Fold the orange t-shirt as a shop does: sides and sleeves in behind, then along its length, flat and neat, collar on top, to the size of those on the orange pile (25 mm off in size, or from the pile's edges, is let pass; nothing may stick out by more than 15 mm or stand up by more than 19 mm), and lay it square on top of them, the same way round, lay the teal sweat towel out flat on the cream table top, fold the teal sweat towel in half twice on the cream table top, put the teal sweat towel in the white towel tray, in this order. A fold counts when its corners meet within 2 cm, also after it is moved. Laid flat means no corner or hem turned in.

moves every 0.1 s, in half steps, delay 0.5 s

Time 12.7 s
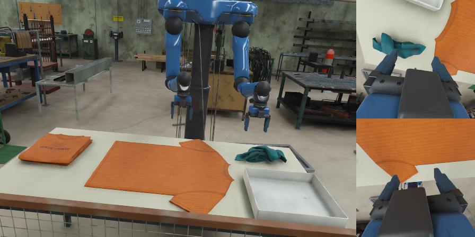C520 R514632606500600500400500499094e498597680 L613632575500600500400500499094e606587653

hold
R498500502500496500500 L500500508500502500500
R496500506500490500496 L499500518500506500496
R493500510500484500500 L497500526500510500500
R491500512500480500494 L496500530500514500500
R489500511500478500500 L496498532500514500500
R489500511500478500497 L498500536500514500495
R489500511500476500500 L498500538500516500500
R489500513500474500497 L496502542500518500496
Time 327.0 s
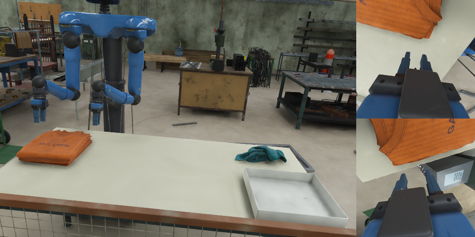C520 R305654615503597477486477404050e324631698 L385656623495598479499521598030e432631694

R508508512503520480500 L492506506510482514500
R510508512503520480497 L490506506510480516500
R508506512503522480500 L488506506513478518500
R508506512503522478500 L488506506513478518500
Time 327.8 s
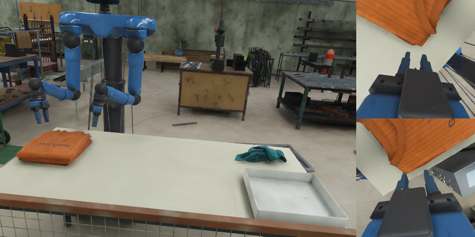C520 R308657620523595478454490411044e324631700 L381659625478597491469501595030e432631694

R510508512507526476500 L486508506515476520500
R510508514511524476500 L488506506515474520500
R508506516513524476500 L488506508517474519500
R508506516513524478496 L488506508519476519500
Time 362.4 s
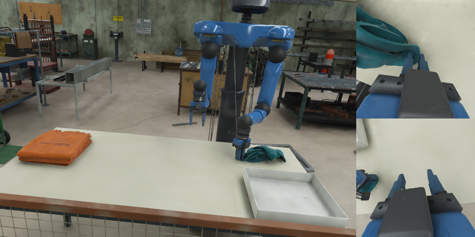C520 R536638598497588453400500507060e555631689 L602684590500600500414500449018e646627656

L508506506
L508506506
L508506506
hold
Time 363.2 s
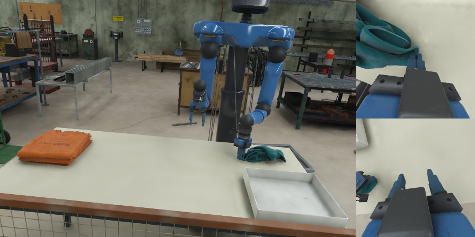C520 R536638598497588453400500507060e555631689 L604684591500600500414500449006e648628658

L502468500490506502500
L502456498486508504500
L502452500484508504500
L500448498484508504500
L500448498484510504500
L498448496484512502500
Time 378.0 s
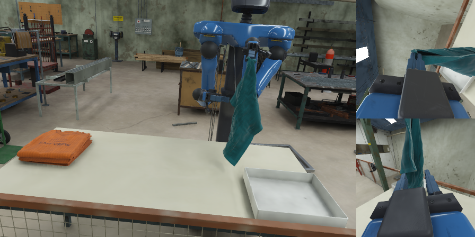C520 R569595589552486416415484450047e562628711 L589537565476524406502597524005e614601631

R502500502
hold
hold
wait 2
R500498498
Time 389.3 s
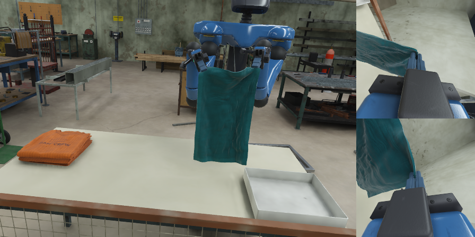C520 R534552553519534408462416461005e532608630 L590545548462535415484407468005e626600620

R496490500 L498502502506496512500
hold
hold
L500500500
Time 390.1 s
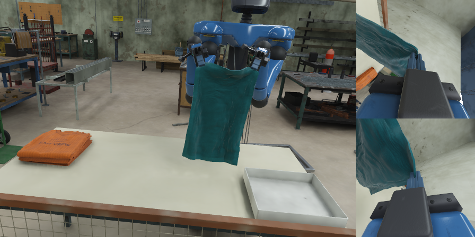C520 R532547552514536408469413461003e531603625 L589547548460536416510410457005e626601621

hold
hold
hold
hold
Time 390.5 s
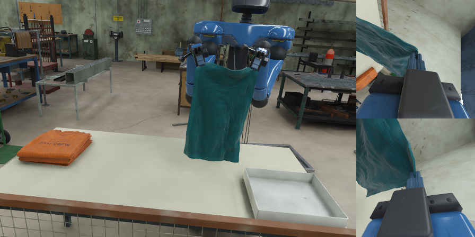C520 R532547552514536408469413461003e531603625 L589547548460536416510410457005e626601621

hold
hold
hold
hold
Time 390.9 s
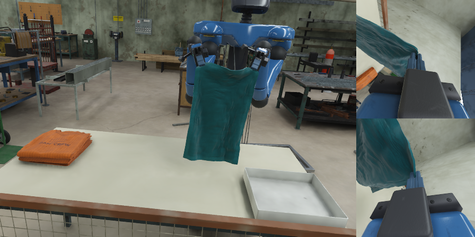C520 R532547552514536408469413461003e531603625 L589547548460536416510410457005e626601621

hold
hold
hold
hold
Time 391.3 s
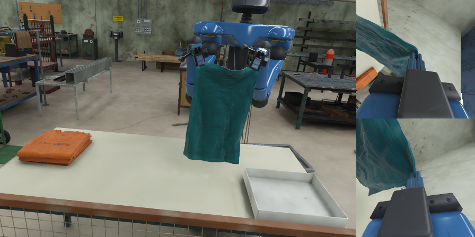C520 R532547552514536408469413461003e531603625 L589547548460536416510410457005e626601621

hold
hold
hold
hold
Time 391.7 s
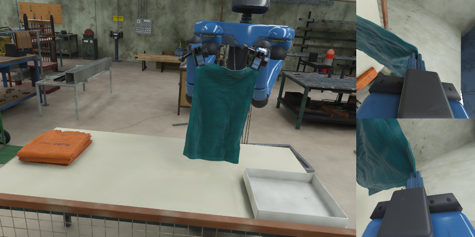C520 R532547552514536408469413461003e531603625 L589547548460536416510410457005e626601621

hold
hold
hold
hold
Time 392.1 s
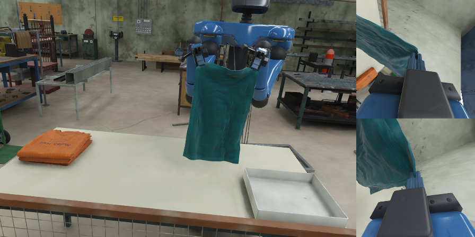C520 R532547552514536408469413461003e531603625 L589547548460536416510410457005e626601621

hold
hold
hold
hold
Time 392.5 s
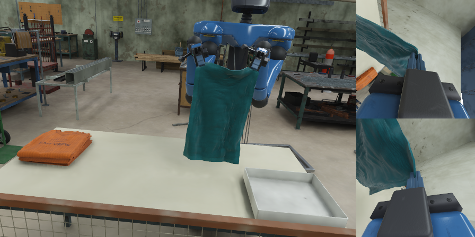C520 R532547552514536408469413461003e531603625 L589547548460536416510410457005e626601621

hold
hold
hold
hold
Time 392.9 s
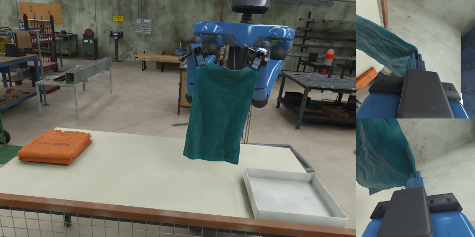C520 R532547552514536408469413461003e531603625 L589547548460536416510410457005e626601621

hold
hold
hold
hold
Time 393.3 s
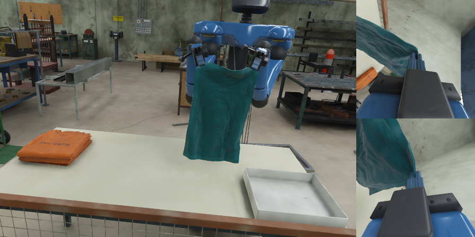C520 R532547552514536408469413461003e531603625 L589547548460536416510410457005e626601621

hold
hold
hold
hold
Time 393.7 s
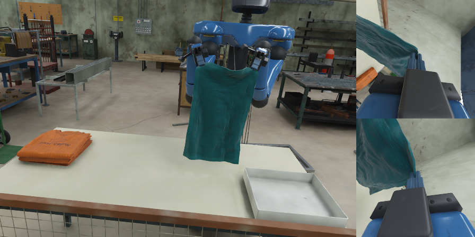C520 R532547552514536408469413461003e531603625 L589547548460536416510410457005e626601621

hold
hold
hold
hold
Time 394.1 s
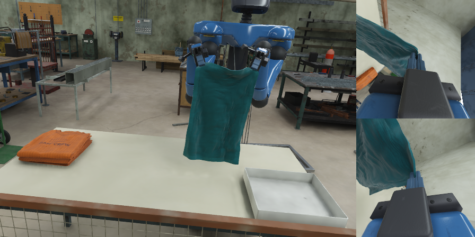C520 R532547552514536408469413461003e531603625 L589547548460536416510410457005e626601621

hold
B501494500
B502482500
B504469499
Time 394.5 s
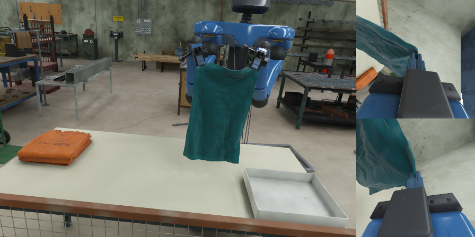C520 R532547552514536408469413461003e531603625 L589547548460536416510410457005e626601621

B505458499
B507450498
B507446498
B507447499
B506451499
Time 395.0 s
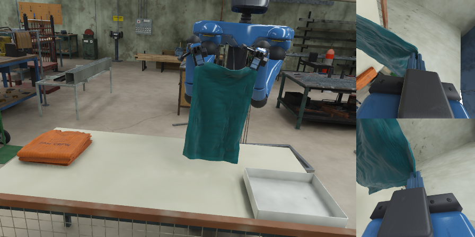C520 R527546552513537408470413461003e524603625 L584547547460536416511410457005e619601620

B506458499
B504468499
L508498502500500502500 B502480500
B501492500
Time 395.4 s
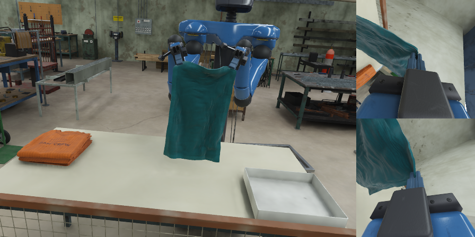C520 R503547551513536408469413461003e506603624 L560547546460536416509410457005e602601619

hold
hold
hold
hold
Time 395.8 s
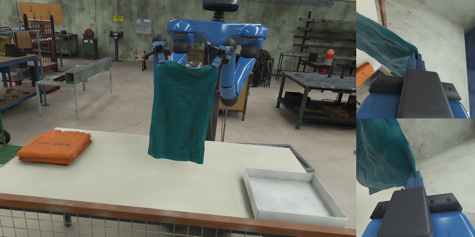C520 R484547550513536408469413461003e485603623 L541547545460536416509410457005e580601618

hold
hold
hold
hold
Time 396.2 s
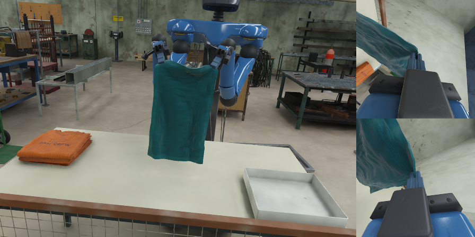C520 R486547550513536408469413461003e485603623 L543547545460536416510410457005e580601618

hold
hold
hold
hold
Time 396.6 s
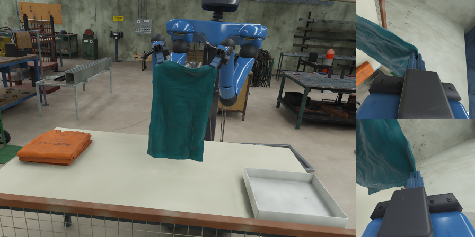C520 R484547550513536408469413461003e484603623 L541547545460536416510410457005e580601618

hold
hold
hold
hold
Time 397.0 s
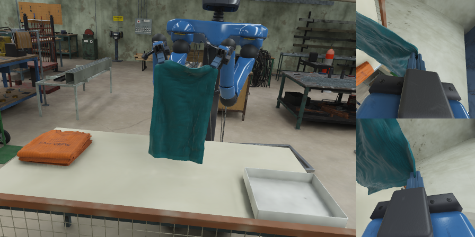C520 R485547550513536408469413461003e485603623 L542547545460536416510410457005e580601618

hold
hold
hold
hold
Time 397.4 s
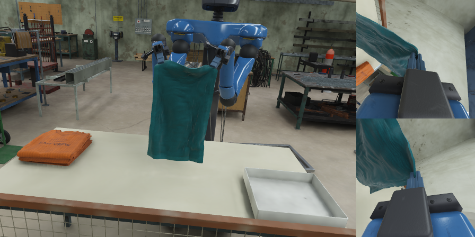C520 R485547550513536408469413461003e485603623 L542547545460536416510410457005e580601618

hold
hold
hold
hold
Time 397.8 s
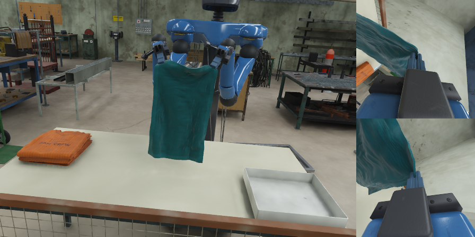C520 R485547550513536408469413461003e485603623 L542547545460536416510410457005e580601618

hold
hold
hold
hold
